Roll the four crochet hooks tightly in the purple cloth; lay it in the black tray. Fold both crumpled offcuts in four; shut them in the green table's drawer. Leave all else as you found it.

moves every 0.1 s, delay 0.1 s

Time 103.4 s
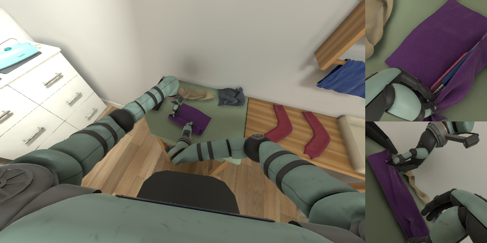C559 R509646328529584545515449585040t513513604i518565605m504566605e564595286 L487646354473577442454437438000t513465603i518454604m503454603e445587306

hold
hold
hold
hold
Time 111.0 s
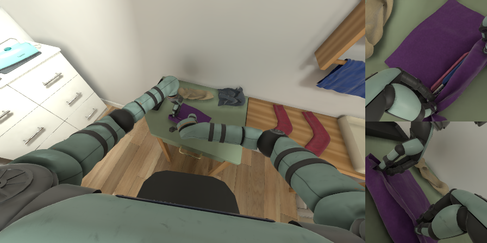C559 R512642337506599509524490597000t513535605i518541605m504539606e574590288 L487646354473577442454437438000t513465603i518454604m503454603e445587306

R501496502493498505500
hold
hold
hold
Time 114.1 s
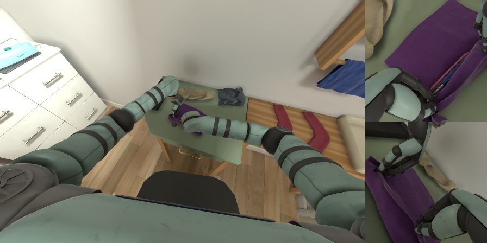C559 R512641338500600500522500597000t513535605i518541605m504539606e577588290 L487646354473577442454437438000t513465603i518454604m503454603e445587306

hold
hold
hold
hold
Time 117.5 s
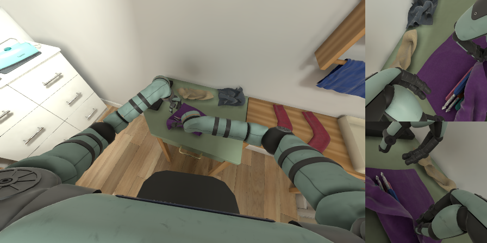C559 R512641338500600500522500597000t513535605i518541605m504539606e577588290 L488633354487597480438477425040t513487605i518435605m503434605e427595297

L496499489514501491500
L496499489514501491500
L497499488514501490500
L497500489514501490500
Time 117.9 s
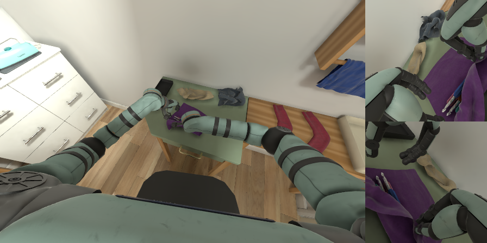C559 R512641338500600500522500597000t513535605i518541605m504539606e577588290 L487634350501600502435502424040t513487605i518435605m503434605e418601286

L499504490513501491500
L500509492513500491500
L501510493513500491500
L501510493513500492500
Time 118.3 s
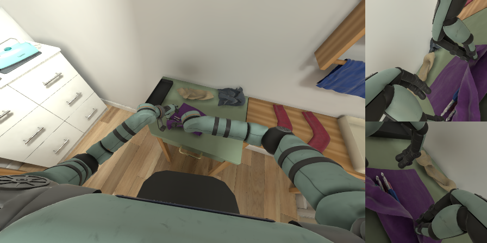C559 R512641338500600500522500597000t513535605i518541605m504539606e577588290 L486636348515596522437527427040t513487605i518435605m503434605e413607272

L501511492513500492500
L501511492513500491500
L501511493513500491500
L501510493512500492500
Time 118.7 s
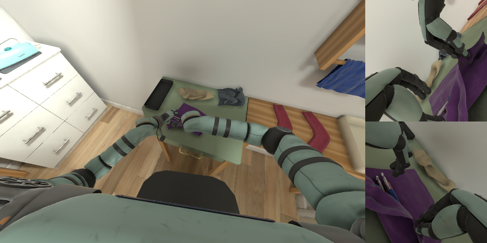C559 R512641338500600500522500597000t513535605i518541605m504539606e577588290 L487641345526588540441548435040t513487605i518435605m503434605e412611260

L501505495507500495500
hold
hold
hold
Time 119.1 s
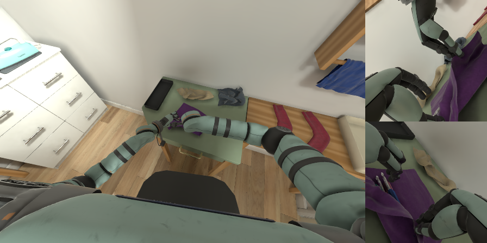C559 R512641338500600500522500597000t513535605i518541605m504539606e577588290 L487643344531582548444557440040t513487605i518435605m503434605e413613254

L500499499501500500500
hold
hold
L501498499
hold
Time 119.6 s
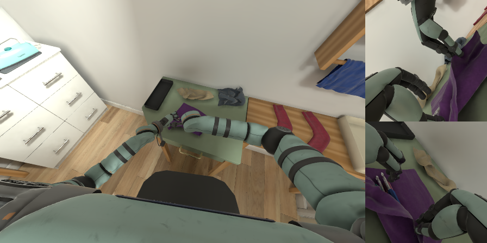C559 R512641338500600500522500597000t513535605i518541605m504539606e577588290 L487644344531582548444557440040t513487605i518435605m503434605e413613254

hold
hold
hold
hold
hold
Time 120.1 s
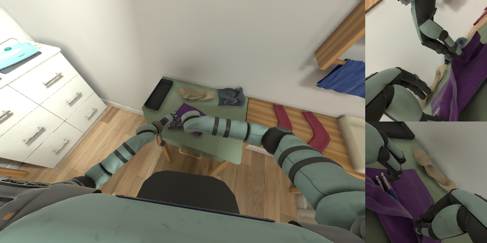C559 R512641338500600500522500597000t513535605i518541605m504539606e577588290 L487643344531582548444557440040t513487605i518435605m503434605e413613254

hold
hold
hold
hold
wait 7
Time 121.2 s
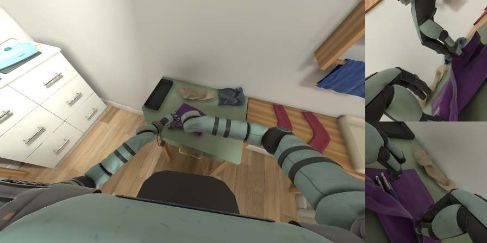C559 R512641338500600500522500597000t513535605i518541605m504539606e577588290 L487643344531582548444557440040t513487605i518435605m503434605e413613254

hold
hold
hold
hold
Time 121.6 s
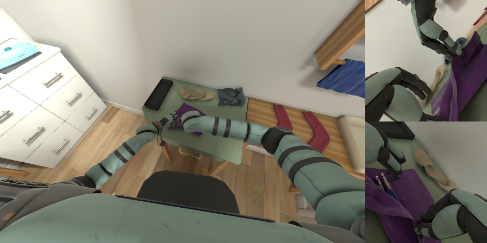C559 R512641338500600500522500597000t513535605i518541605m504539606e577588290 L487643344531582548444557440040t513487605i518435605m503434605e413613254

hold
hold
hold
hold
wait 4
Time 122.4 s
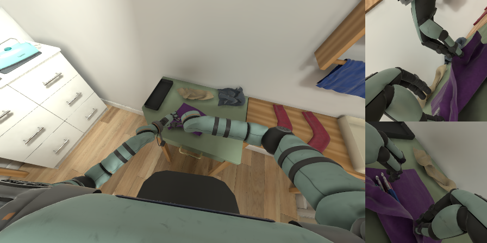C559 R512641338500600500522500597000t513535605i518541605m504539606e577588290 L487643344531582548444557440040t513487605i518435605m503434605e413613254

hold
hold
hold
hold
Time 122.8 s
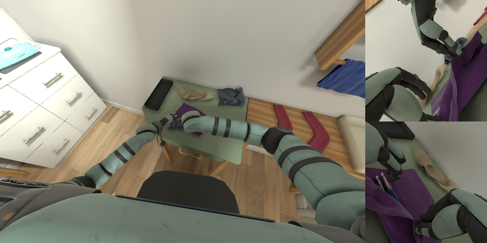C559 R512641338500600500522500597000t513535605i518541605m504539606e577588290 L487643344531582548444557440040t513487605i518435605m503434605e413613254

hold
hold
hold
hold
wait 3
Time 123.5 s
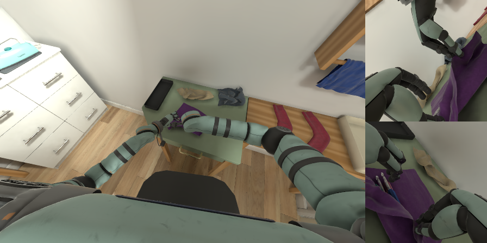C559 R512641338500600500522500597000t513535605i518541605m504539606e577588290 L487643344531582548444557440040t513487605i518435605m503434605e413613254

hold
hold
hold
hold
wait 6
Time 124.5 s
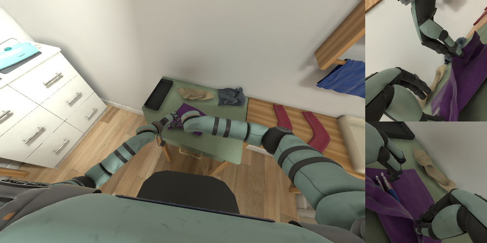C559 R512641338500600500522500597000t513535605i518541605m504539606e577588290 L487643344531582548444557440040t513487605i518435605m503434605e413613254

hold
hold
hold
hold
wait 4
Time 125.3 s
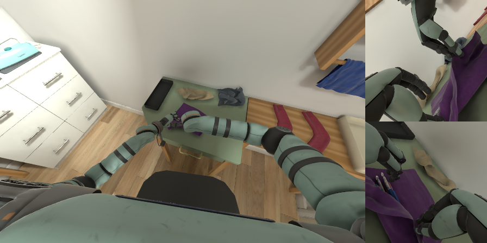C559 R512641338500600500522500597000t513535605i518541605m504539606e577588290 L487643344531582548444557440040t513487605i518435605m503434605e413613254

hold
hold
hold
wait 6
L502498493501499498500
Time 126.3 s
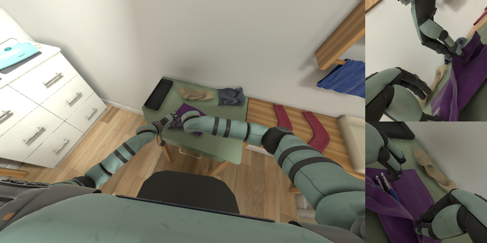C559 R512641338500600500522500597000t513535605i518541605m504539606e577588290 L487643344531582548444557440040t513487605i518435605m503434605e413613254

L503497487503498496500
L504496484504498496500
L505498484504499496500
L505503488
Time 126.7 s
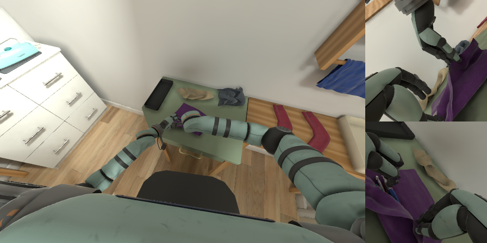C559 R512641338500600500522500597000t513535605i518541605m504539606e577588290 L489643340534578552448562441040t513487605i518435605m503434605e416615247

L505507493501499499500
L505509495
L506509496
L508507501
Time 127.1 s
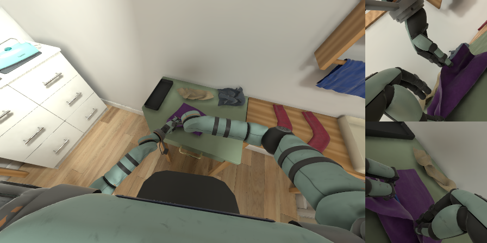C559 R512641338500600500522500597000t513535605i518540605m504539606e577588290 L491646337535576554450564442040t513487605i518435605m503434605e419617243

L509504507
L508500508
L506498507
L505497507
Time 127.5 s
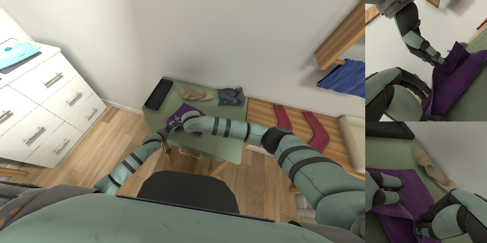C559 R512641338500600500522500597000t512535605i518540605m504539606e577588290 L494648339535576554450564442040t513487605i518435605m503434605e422617245

L504496506
L503492504
L501489503
hold
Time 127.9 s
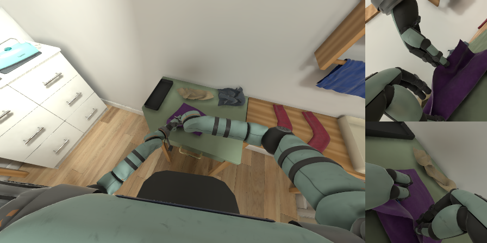C559 R512641338500600500522500597000t512535605i518540605m504540606e577588290 L496647342535576554450564442040t513487605i518435605m503434605e424618248

L500496500
hold
L501499499
L500499499t500496500i500503500m500503500
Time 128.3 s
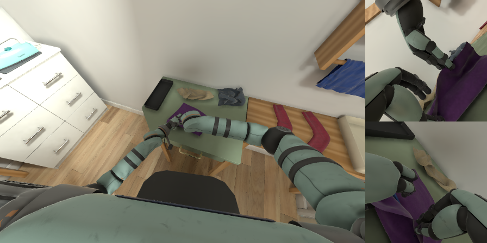C559 R512641338500600500522500597000t512535605i518540605m504540606e577588290 L496645343535576554450564442040t513487605i518435605m503434605e424618249

L498498500499500501500t500494500i500505500m500505500
L495498501497500502500t500494500i500505500m500505500
L494498502496500503500t500495500i500505500m500505500
L494497502496500503500t500495500i500505500m500505500
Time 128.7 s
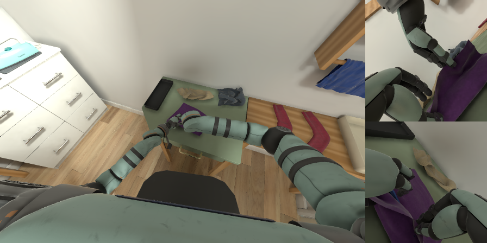C559 R512641338500600500522500597000t512535605i518540605m504540606e577588290 L494645343534579552449561440030t513481605i517439605m503439605e422617249

L495497501t500495500i500505500m500505500
L495498500t500495500i500505500m500505500
L495498499t500495500i500505500m500505500
L495497499t500495500i500505500m500505500
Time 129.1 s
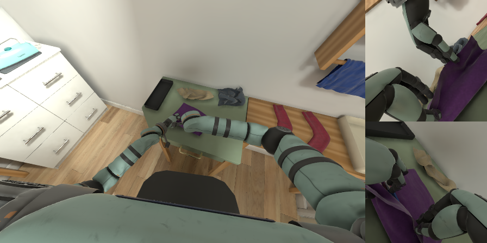C559 R512641338500600500522500597000t512535605i518540605m504540606e577588290 L492645343532581549448559438018t513476605i517445605m503445605e420616251

L497498499t500495500i500505500m500505500
L498500498t500495500i500505500m500505500
L498500497t499494500i500505500m500505500
L498500497t499494500i500506500m500505500
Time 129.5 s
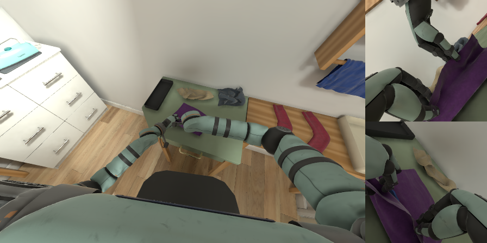C559 R512641338500600500522500597000t512535605i518540605m504540606e577588290 L490645343532581549448559438006t513470605i517451606m503451605e418616251

L499500497t500494500i500506500m500506500
L499500497t500494499i500506499m500506499
L498500498t500493499i500507498m500506499
L498500498m500506500
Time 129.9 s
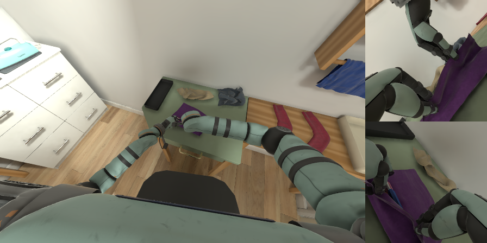C559 R512641338500600500522500597000t512535605i518540605m504540606e577588290 L489645342532581549448559438000t512466606i518455606m503457606e418616250

Lt501492498m500502499
Lt501487496i499509497m501503498
Lt502482494i498512495m501506496
hold
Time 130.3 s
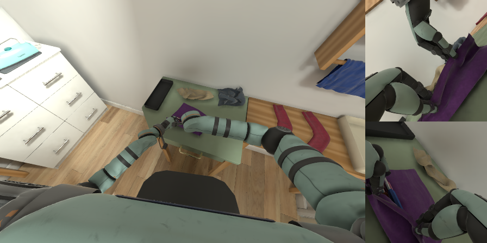C559 R512641338500600500522500597000t512535605i518540605m504540606e577588290 L489646342532581549448559438000t513466606i519456606m503457606e417615249

hold
hold
hold
hold
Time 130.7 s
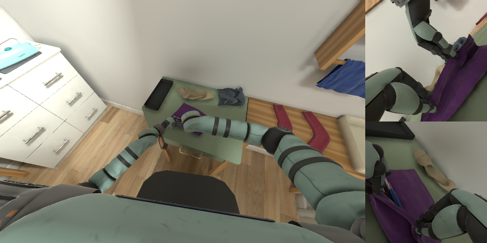C559 R512641338500600500522500597000t512535605i518540605m504539606e577588290 L489646342532581549448559438000t512465606i517455606m503457606e417615250

hold
L500499499
hold
hold
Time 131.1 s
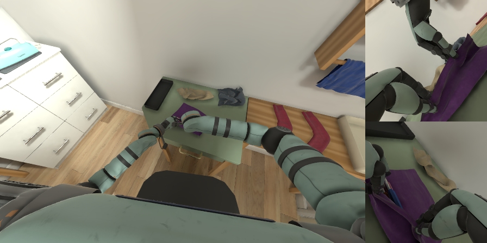C559 R512641338500600500522500597000t512535605i518540605m504539606e577588290 L489646342532581549448559438000t512465606i517455606m503457606e417615250

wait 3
R501497499 L500497499
Re501502503 Le498504502
Re502507505 Le498510502
R500498499e502512506 Le498515501
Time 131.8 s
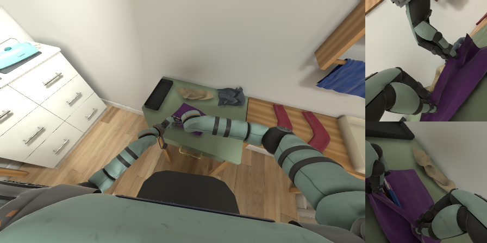C559 R512640338500600500522500597000t512535605i518540605m504539606e577587290 L489645342532581550448559438000t512465606i517455606m503457606e417615249

Re503515506 L501497500e498517502
Re503517507 Le498518502
Re502518507 Le498519502
R501498499e501517507 L500498499e498518503
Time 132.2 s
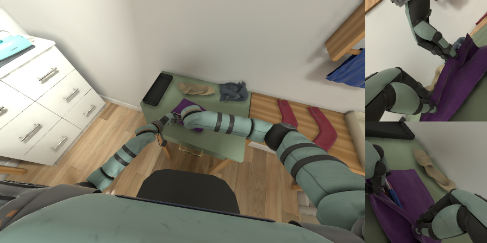C560 R511632334500600500522500597000t512535605i518540605m504539606e578586289 L489637339532581549448558438000t512465606i517455606m503457606e416615246

Re501515507 Le498516503
R500499499e500511505 L500499499e499512503
Re499507503 Le499508502
hold
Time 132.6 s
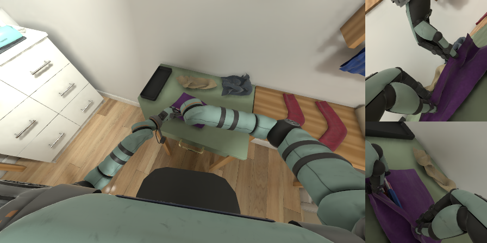C562 R511625331500600500522500597000t512535605i518540605m504539606e578585288 L488629335532581549448558438000t512465606i517455606m503457606e414614243

hold
hold
hold
hold
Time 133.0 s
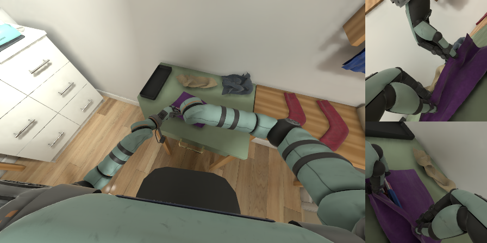C562 R511624330500600500522500597000t512535605i518540605m504539606e578585289 L488628335532581550448559438000t512465606i517455606m503457606e414614243

R501498499500500501500 L501496502495502503500
R501498498500500502500 L501493504489504506500
R500498498500501502500 L501492504487505507500
R500498499501501502500 L500492504487505507500
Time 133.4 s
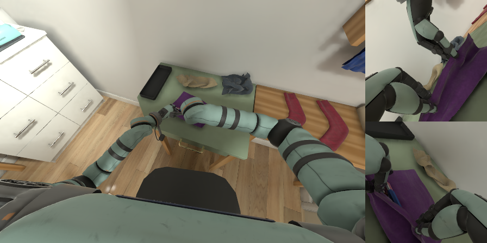C562 R511623330499600500522500597000t512535605i518540605m504539606e579585288 L488628335530586542444551435000t512465606i517455606m503457606e412612249

R501497498501500502500 L500491504488505507500
R501497498500500503500 L501491504488504507500
R501497498499501504500 L502492505488504506500
R501497499499501504500 L503493506488504505500
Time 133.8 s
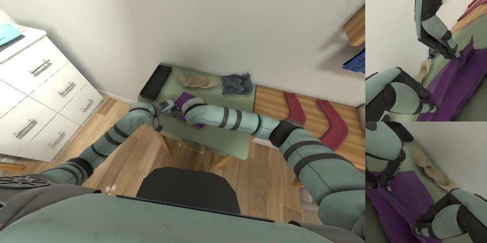C562 R511623330495600501523500597000t512535605i518540605m504539606e580585288 L488625337523595523435532431000t512465606i517455606m503457606e409607264

R501497499499501504500 L503494506488504505500e505487530
R501497499498502505500 L503494506488503506500
R501497499498502505500 L503494506488503506500
R502497499498502505500 L503495506488504505500
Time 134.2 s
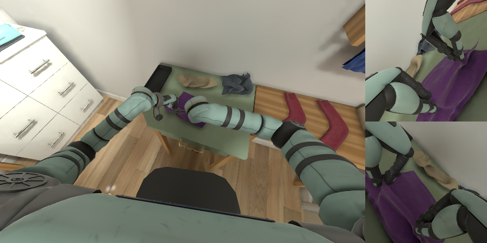C562 R511622330489599498525504597000t512535605i518540605m504539606e582585287 L489623339516599504429514431000t512465606i517455606m503457606e410601277

R503497500496502506500 L504496508487503506500
R503498502494502507500 L506498510485502507500
R504499503494503508500 L507499511485502507500
R505500503493503508500 L506499510486502507500
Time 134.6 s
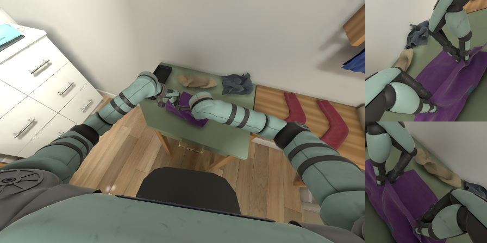C562 R511621330480598493527513595000t512535605i518540605m504539606e584585286 L490622342507598483426494433000t512465606i517455606m503457606e414593290

R505501505491503508500 L506501509487500508500
R505503507490502508500 L506503508488499508500
R506505507489502507500 L505504507490498508500
R506505507488502507500 L505505507490498508500
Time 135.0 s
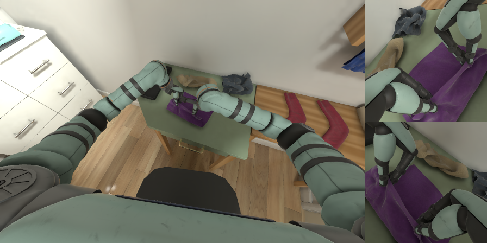C562 R513623332468593481529528591000t512535605i518541605m504539606e586585285 L492623346496593462427472438000t512465606i517455606m503457606e423586300

R505506506489502507500 L505506506490498508500
R505507505490502506500 L504506505491498508500
R504506504490502505500 L504506504492498508500
R504506503491502505500 L503506504493498507500
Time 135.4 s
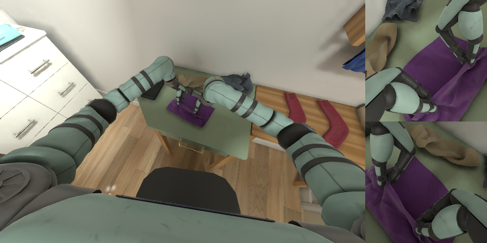C562 R514626335458585467528547584000t513535605i518541605m504539606e586585285 L494626348487584448433454441000t512465606i517455606m503457606e432581306

R503506503492502505500 L502506503493498506500
R502506501493501504500 L502506502494499506500
R501506500493501504500 L501506501495499505500
R501506500493501504500 L501506500495499505500
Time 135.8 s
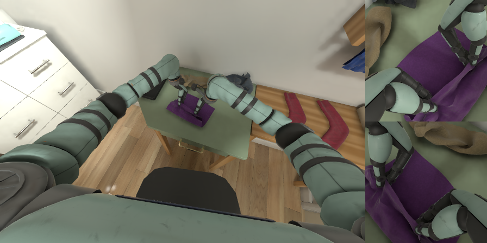C562 R515629336452577457526559576000t513535605i518541605m504539606e585585285 L495629350480576438440441446000t512464606i517455606m503457606e442577309

R501505500495500503500 L500505499495500504500
R500504499496500502500 L500504499496500503500
R500504498496500502500 L499504498497500503500
R500504498497500502500 L499502498497500503500
